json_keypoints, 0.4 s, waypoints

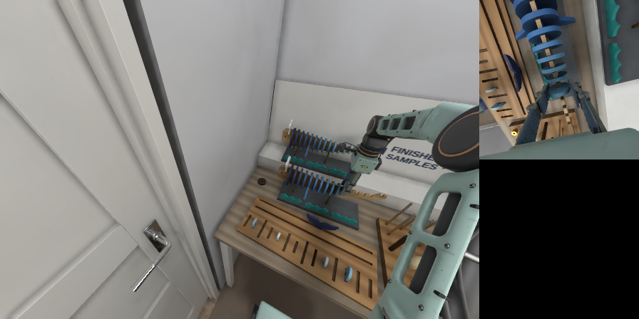R 609 -21 162, 0 1 -100, 100 -1 0, 46. Base. Camera -4 173 700, 69 34 -64, 44 -90 0
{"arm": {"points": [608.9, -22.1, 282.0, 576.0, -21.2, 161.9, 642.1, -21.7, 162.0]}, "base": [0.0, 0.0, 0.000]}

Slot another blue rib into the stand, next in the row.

{"arm": {"points": [608.9, -22.2, 259.1, 580.3, -21.4, 139.1, 637.9, -21.9, 139.2]}, "base": [-0.1, 0.0, 0.000]}
